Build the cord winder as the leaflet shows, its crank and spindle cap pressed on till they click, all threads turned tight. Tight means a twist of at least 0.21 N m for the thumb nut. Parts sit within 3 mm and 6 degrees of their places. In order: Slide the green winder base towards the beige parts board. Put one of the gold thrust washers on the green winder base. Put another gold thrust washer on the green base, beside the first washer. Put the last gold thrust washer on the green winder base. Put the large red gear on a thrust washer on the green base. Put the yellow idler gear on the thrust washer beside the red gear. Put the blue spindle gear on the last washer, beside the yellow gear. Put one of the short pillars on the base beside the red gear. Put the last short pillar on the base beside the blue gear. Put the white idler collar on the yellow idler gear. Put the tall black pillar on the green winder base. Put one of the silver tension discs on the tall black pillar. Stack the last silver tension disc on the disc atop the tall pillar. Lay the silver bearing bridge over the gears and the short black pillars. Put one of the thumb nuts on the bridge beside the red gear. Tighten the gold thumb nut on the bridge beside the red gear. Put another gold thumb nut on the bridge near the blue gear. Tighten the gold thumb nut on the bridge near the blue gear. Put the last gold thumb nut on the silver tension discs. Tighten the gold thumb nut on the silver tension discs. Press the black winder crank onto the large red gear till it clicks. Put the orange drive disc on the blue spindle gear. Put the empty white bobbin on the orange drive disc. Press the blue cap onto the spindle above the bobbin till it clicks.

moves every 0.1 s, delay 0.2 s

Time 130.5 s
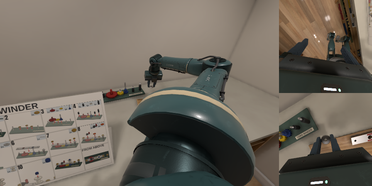C535 R521599425497595530600500508030e562541350 L407542193500600500542500591110e440498126 E434534

R471499527
R481504518
R491507509
R498507504
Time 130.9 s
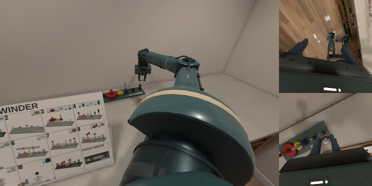C535 R506597439497595530600500509030e545544359 L407542193500600500542500591110e440498126 E434534

R500505501500500500500
R500503500
hold
hold
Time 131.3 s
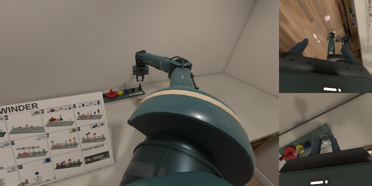C535 R505599441498595531600500509030e543544359 L407542193500600500542500591110e440498126 E434534

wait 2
R501502501
R501503502
R500504501
R500504500
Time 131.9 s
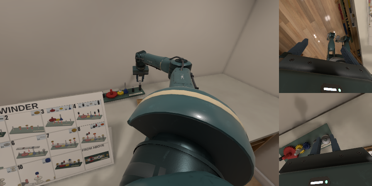C535 R506600441498595531600500508030e543545359 L407542193500600500542500591110e440498126 E434534

R500503500
R500503500
R500505500
R500506500
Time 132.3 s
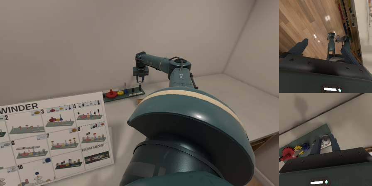C535 R506602441498595531600500509030e543545359 L407542193500600500542500591110e440498126 E434534

R500507500
R500507500
R500506500
R500506500
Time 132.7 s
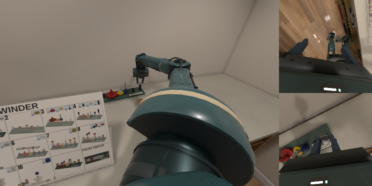C535 R506604441498595531600500509030e543545359 L407542193500600500542500591110e440498126 E434534

R500505500
R500504500
hold
hold
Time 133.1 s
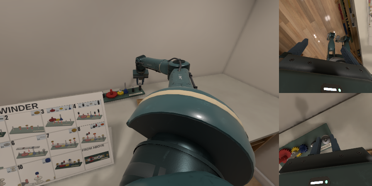C535 R506607441498595531600500509030e542546359 L407542193500600500542500591110e440498126 E434534

hold
R500500500500500500510
R500500500500500500509
hold
hold
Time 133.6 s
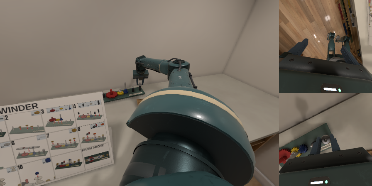C535 R506607441498595531600500509036e542546359 L407542193500600500542500591110e440498126 E434534

R501496500
R501489500
R502481499
R504476496
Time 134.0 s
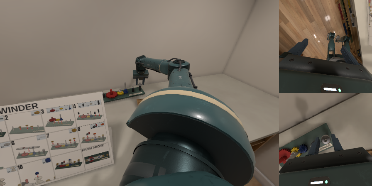C535 R506605441498595531600500509039e543545359 L407542193500600500542500591110e440498126 E434534

R511479487500500500506
R522487475
R532496464
R538503457e553492469
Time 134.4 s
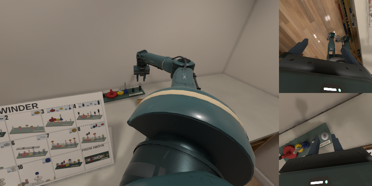C535 R509597437498595531600500509045e553542355 L407542193500600500542500591110e440498126 E434534

R540509455
R540514454
R541515454
R541514453500499499500e537493455
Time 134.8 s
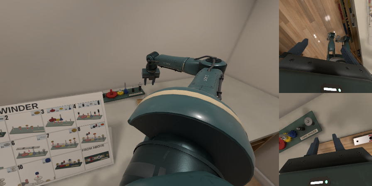C535 R526599417497595531600500508045e574538340 L407542193500600500542500591110e440498126 E434534

R538515456e531495456
R531518464499500500500e522497464
R522521476e512500478
R511522488e505503491
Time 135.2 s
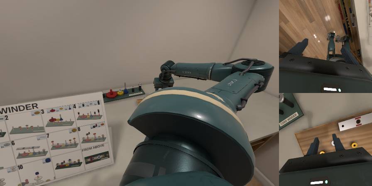C534 R542606397497595532600500509045e588536321 L407542193500600500542500591110e440498126 E434534

R504519495
R501513499
R500507500
R500503500
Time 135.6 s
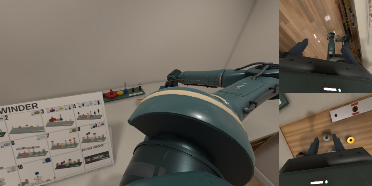C535 R547614392497595531600500509045e589536319 L407542193500600500542500591110e440498126 E434534

hold
hold
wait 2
R500504500
R501508500
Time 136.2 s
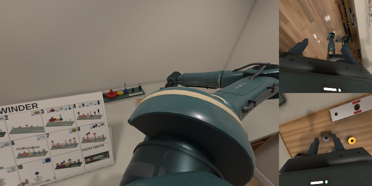C535 R547616392497595531600500509045e589537319 L407542193500600500542500591110e440498126 E434534

R501511500
R500513500500500500493
R500511500
R500508501500500500479
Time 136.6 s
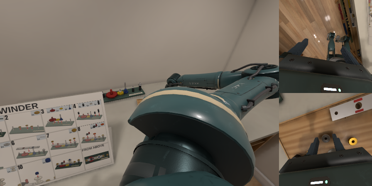C535 R547620392497595531600500509041e588537321 L407542193500600500542500591110e440498126 E434534

R500504500
hold
hold
R500501500
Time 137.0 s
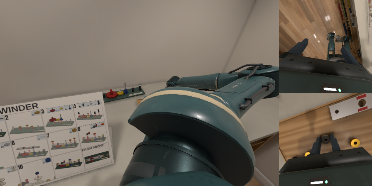C534 R547622392498595531600500509030e588538322 L407542193500600501542499591110e440498127 E434534

R500492500
R499481500e503498494
R498469501e504496492
R495463505
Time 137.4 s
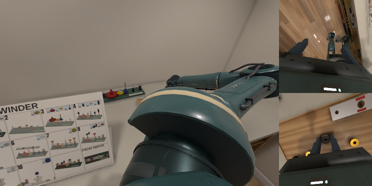C535 R547618392498595531600500509030e589537320 L407542193500600500542500591110e440498126 E434534

R486467515500500500500
R476475526
R467484537
R461490543e468509545
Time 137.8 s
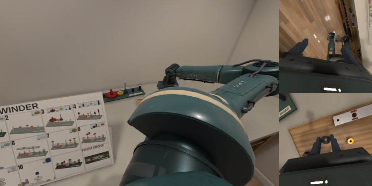C534 R541604399497595531600500509030e586535325 L407542193500600500542500591110e440499126 E434534

R458492546e463512544
R458491547501500501500e458511542
R459491545
R460491544
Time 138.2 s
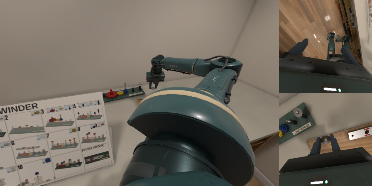C535 R523599419497595530600500509030e570539344 L407542193500600500542500591110e440498126 E434534

R464495541500500500500
R470498534
R481502522
R491506511
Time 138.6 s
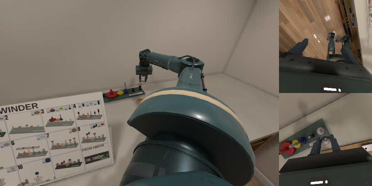C535 R506597438497595530600500509030e548543357 L407542193500600500542500591110e440498126 E434534

R498507505
R500506502
R500504500
hold
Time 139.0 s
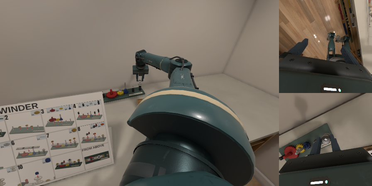C535 R505599441497595531600500509030e543544359 L407542193500600500542500591110e440498126 E434534

hold
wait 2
R501501501
R502502502
R501503501
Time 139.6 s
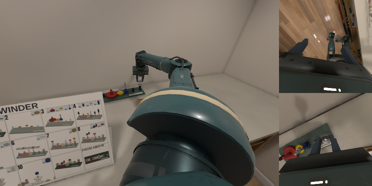C535 R505600441497595531600500509030e543545359 L407542193500600500542500591110e440498126 E434534

R500504500
R500504500
R500503500
R500504500
